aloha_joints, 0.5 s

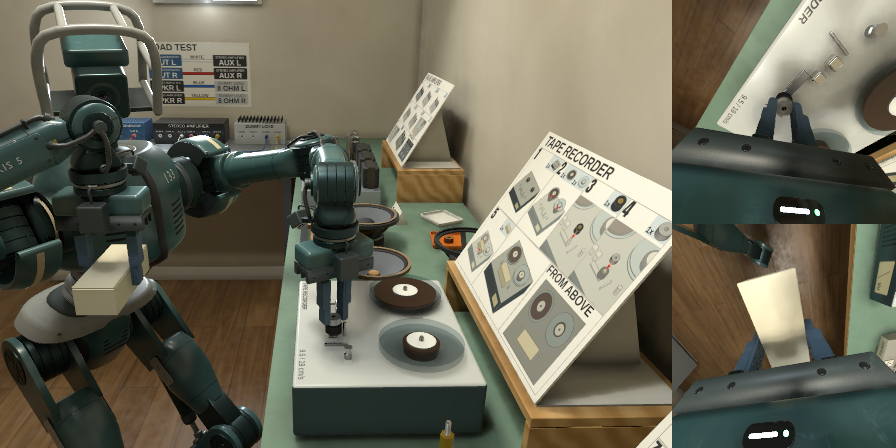R joints 121 55 -82 119 123 -109 126, 322 -214 230, 0 0 -100, 82 57 0, 51. L joints 105 5 -93 59 -76 96 -153, 539 5 135, 0 0 -100, 45 89 0, 20. Torso joints 251. Base. Camera 937 -611 561, -51 79 -35, 84 54 1
[1.837, 0.084, -1.628, 1.025, -1.325, 1.680, -2.667, 0.18, 2.120, 0.966, -1.436, 2.075, 2.154, -1.904, 2.202, 0.47, 0.251, 0.000, 0.000, 0.000]

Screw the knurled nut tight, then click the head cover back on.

[1.835, 0.084, -1.625, 1.024, -1.327, 1.681, -2.713, 0.29, 2.120, 0.965, -1.435, 2.075, 2.154, -1.904, 2.202, 0.38, 0.251, 0.000, 0.000, 0.000]
